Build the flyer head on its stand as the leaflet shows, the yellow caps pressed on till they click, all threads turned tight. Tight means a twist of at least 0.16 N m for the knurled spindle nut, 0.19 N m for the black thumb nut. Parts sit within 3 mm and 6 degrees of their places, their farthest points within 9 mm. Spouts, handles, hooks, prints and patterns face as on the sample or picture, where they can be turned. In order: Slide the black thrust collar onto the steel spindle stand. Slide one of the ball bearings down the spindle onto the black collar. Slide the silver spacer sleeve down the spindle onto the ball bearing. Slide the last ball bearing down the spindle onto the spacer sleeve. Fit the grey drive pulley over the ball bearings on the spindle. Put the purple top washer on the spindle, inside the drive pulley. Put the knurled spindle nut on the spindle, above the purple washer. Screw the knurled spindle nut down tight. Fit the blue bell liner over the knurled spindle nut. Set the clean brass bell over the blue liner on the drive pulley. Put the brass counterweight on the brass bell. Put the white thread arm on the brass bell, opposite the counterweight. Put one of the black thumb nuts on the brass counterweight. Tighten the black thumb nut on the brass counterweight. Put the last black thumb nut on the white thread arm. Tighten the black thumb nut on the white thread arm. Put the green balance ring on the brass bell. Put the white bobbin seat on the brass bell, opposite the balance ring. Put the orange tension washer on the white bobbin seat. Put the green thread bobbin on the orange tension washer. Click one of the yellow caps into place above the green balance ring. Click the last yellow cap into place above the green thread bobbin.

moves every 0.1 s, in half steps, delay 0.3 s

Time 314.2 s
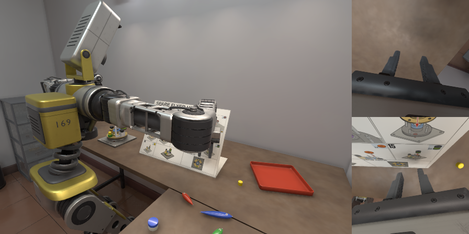C516 R537596416503599513596500474033e508539342 L361583571500600500409500542046e315537516

R586518454501492497500e508500512
R572522463501492497500
R543526477
R516528490
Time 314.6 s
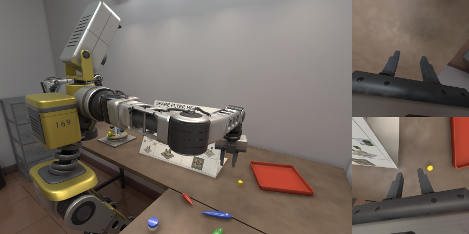C516 R557599404503599515598500480033e508539342 L361583571500600501409500542046e315536516

R502518499
hold
R501500502502500499500
hold
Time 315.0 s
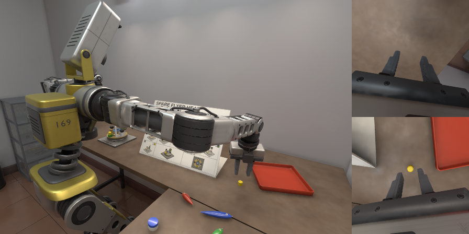C516 R565605400503599516598500482033e510539344 L361583571500600500409500542046e315536516

hold
R499508503
R499520504
R499534504
